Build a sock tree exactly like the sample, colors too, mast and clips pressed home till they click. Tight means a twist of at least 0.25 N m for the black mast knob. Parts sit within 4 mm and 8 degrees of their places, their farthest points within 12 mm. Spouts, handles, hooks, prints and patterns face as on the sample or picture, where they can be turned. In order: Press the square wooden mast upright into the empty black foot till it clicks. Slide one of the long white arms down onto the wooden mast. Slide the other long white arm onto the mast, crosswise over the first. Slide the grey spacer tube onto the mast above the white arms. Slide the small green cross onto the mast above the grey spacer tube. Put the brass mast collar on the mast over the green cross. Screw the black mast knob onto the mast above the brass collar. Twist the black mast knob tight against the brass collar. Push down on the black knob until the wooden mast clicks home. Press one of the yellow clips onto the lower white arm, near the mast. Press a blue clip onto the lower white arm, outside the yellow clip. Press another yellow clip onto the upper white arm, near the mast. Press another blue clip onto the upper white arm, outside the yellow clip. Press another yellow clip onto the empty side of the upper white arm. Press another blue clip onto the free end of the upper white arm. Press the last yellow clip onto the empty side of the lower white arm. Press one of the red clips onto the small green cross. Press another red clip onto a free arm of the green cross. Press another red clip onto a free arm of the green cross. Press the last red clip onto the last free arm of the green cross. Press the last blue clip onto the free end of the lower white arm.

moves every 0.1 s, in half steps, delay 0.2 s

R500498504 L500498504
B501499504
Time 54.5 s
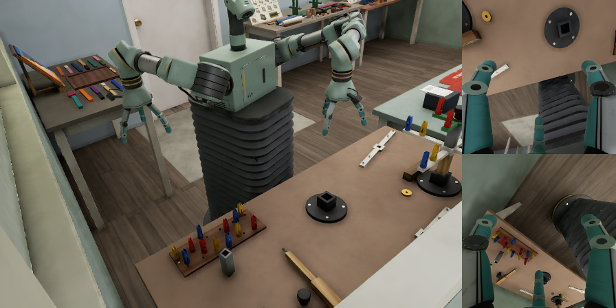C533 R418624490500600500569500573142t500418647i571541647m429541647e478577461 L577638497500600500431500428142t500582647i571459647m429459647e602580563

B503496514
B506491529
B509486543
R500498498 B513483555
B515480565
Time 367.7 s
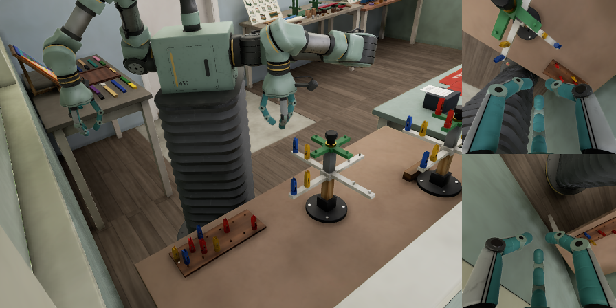C533 R374615484500600500587500450026t500479646i518510646m481510647e423511511 L522615463500600500511500401026t500521646i519490646m482490646e586577492

hold
hold
hold
L500498502
hold
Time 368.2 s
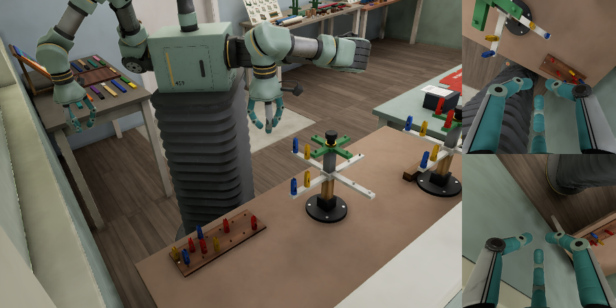C533 R368614489500600500584500445026t500479646i518510646m481510647e417511514 L515614459500600500506500400026t500521646i519490646m482490646e578577483

hold
hold
hold
hold
hold
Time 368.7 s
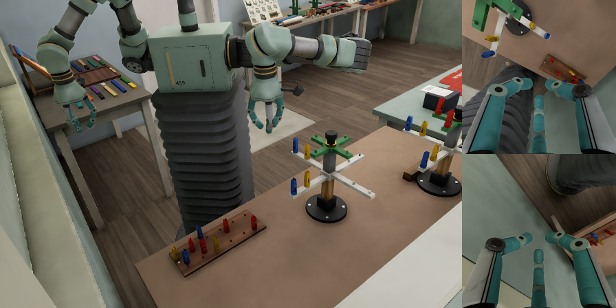C533 R368615489500600500584500446026t500479646i518510646m481510647e417511514 L515615459500600500506500400026t500521646i519490646m482490646e578577483

hold
L481520492500510500500t500505500i504497500m496497500
L462546480500522500500t500506500i505497500m495497500
L442576466500534500500
L431590457500542500500
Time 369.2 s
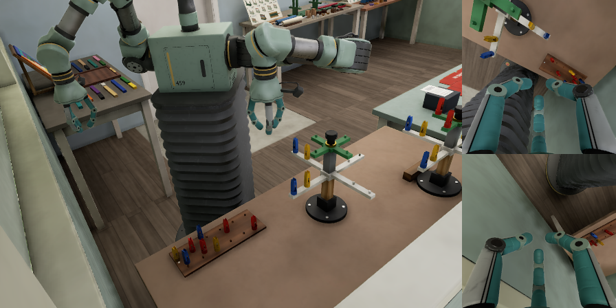C533 R368614489500600500584500446026t500479646i518510646m481510647e417511514 L514616459500600500503500400030t500523646i520488646m480488646e578578482

L424598454500546500500
L422600454498546500500
L422600454498546500500
L424600454498546500500
L424600454498546500500
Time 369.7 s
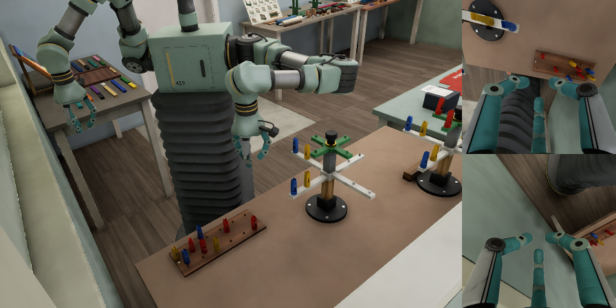C533 R368615488500600500584500446026t500479646i518510646m481510647e417511514 L498639448500600501469501405037t500527646i523487646m477487646e564589470

L424600454498546500500
L422600454498546500500
L422600454498546500500
L424598454498546500500
L429596456498544500500
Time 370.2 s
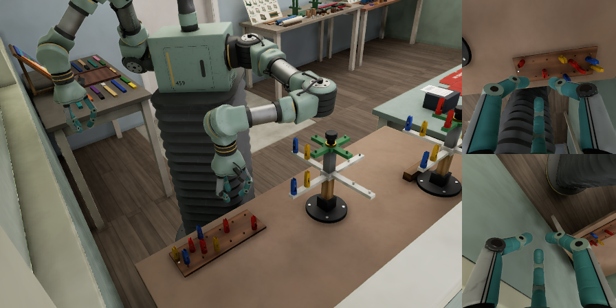C533 R368614488500600500584500446026t500479646i518510646m481510647e417511514 L484659438500600501441501419037t500527646i523487646m477487646e551597463

L435586461498540500500
L446574468498534502500
L464554480498522502500
L481538490498514500500
L494520499
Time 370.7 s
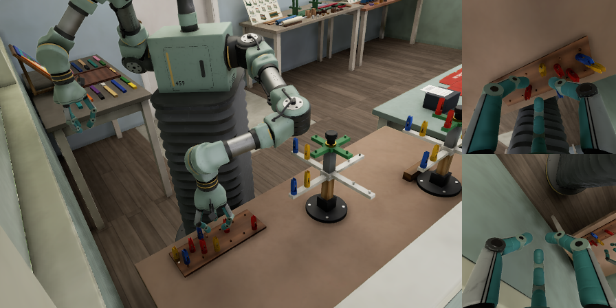C533 R368615488500600500584500446026t500479646i518510646m481510647e417511514 L469678429500600500420501441037t500527646i523487646m477487646e533607458

L498508500500502500500
hold
hold
R500498502
hold
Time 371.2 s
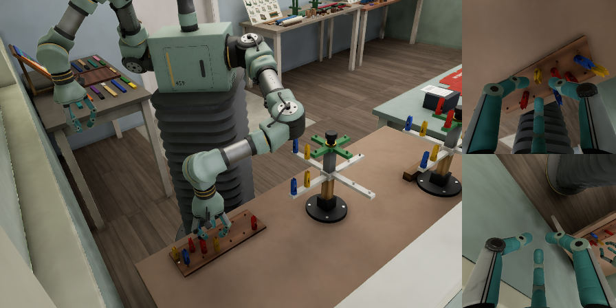C533 R368614489500600500584500446026t500479646i518510646m481510647e417511514 L468683427500600500417500444037t500527646i523487646m477487646e530610458

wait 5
L502496502
hold
hold
hold
L504514504498502500500t500496500i497502500m502502500
L506534503498504500500i496502500m503502500
L506550503t500496500
L504550502t500496500i496502500m503502500
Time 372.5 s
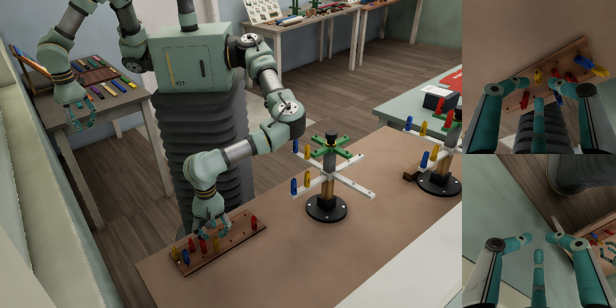C533 R368614489500600500584500446026t500479646i518510646m481510647e417511514 L468684427500600500417500444035t500525646i522487646m478487646e530610458

L500540502t500496500i496502500m503502500
L500530502t500496500i496502500m503502500
Lt500496500i496502500m503502500
Lt500496500i496502500m503502500
Lt500496500i496502500m504502500
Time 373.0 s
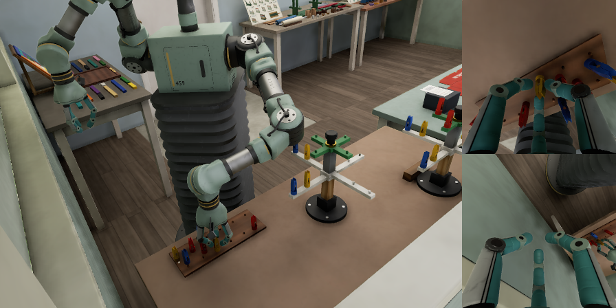C533 R368614488500600500584500446026t500479646i518510646m481510647e417511514 L469693427500600500416500445022t500518646i516491646m483490646e529616460

Lt500496500i496503500
Lt500496500i496503500m504502500
Lt500496500i496503500m504502500
Lt500499500i499501500m501500500
Lt500494497i491505495m508504496
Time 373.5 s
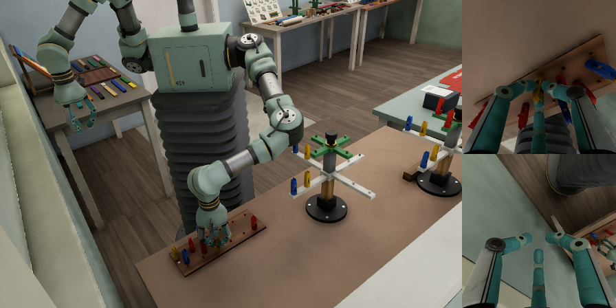C533 R368614489500600500584500446026t500479646i518510646m481510647e417511514 L469694427500600500416500445012t500513647i512494647m486492647e529616460

Lt500488493i483509489m516509490
Lt500484491i478512485m521512486
hold
Lt500486492i480510486m519510487
hold
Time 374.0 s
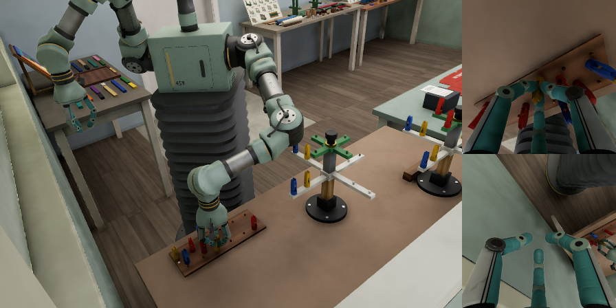C533 R368614488500600500584500446026t500479646i518510646m481510647e417511514 L469694427500600500416500445007t500510645i510495646m488494646e529616460

L500494504
L504478504500498500500
L513458505500494500500
L541438505500482500500
L569428508500470500500e572468510
L598422511500460500500
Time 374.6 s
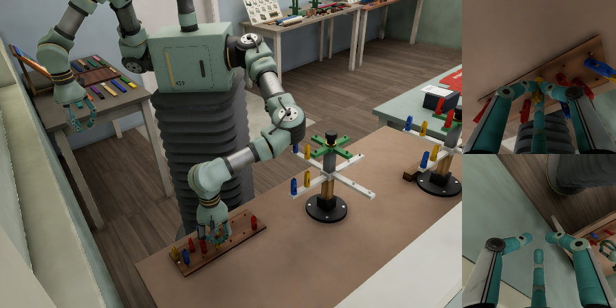C533 R368615488500600500584500446026t500479646i518510646m481510647e417511514 L471688428500600499418500442007t500510645i510495646m488494645e532613460

L612420514500454500500
L618420513500452500500
L618422515502452500500
L616422513502452500500
L616420513502452500500
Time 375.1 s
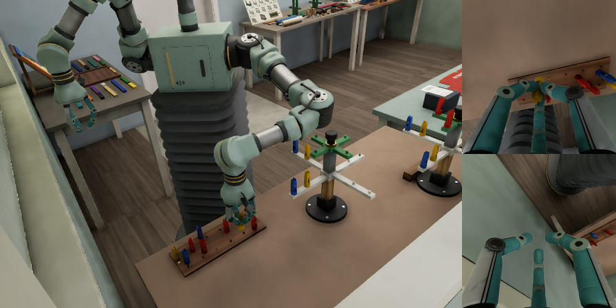C533 R368614489500600500584500446026t500479646i518510646m481510647e417511514 L495672430500600499441499419007t500510645i510495646m488494645e555605466

L616422513500454500500
L616420515500454500500i480509487
L616422515500454500500
L616420515500452498500
L616422515502452498500
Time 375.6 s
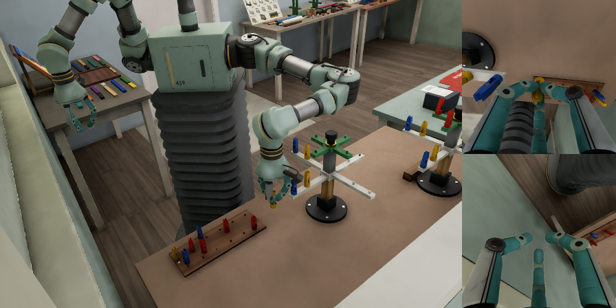C533 R368614488500600500584500446026t500479646i518510646m481510647e417511514 L517657433499600499470499405007t500510645i510495646m488494645e571597476

L616422515502452498500
L616422513502452500500
L616422513500454500500
L616424515500454500500
L614428515500454500500i479508487m520509488
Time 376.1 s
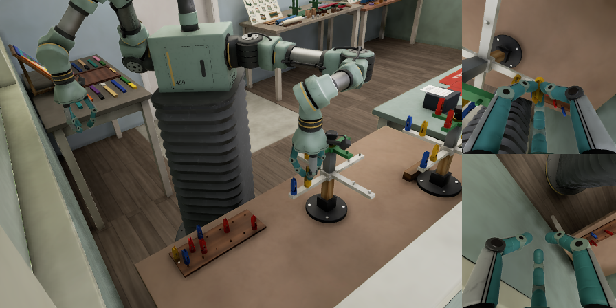C533 R368614488500600500584500446026t500479646i518510646m481510647e417511514 L543641436500600500505500400007t500510645i510495646m488494645e585588490

L608444516500458498500
L599462517500462498500
L587490520500468498500
L573516522500470500500
L557548522500470500500
